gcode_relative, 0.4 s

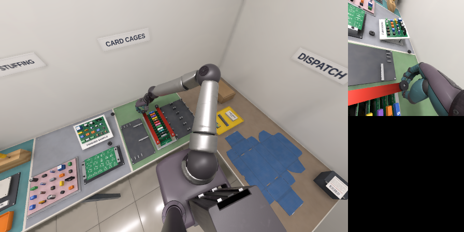R 578 174 99, 0 0 -100, 48 88 0, 19, tips 7 29 124, 25 63 125, 6 63 125, -10 43 56, -22 42 51. Base. Camera 10 129 824, 52 -19 -84, -34 -94 0

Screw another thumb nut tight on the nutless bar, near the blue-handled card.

G91 G1 X0.0 Y0.0 Z0.0 A0.0 B0.0 C0.0 S50.0
M100 (thumb) 1.0 -22.2 1.0
M100 (index) 1.2 18.1 0.6
M100 (middle) 0.0 18.6 0.5
M100 (ring) 0.5 0.0 2.5
M100 (little) -0.5 -1.1 2.8
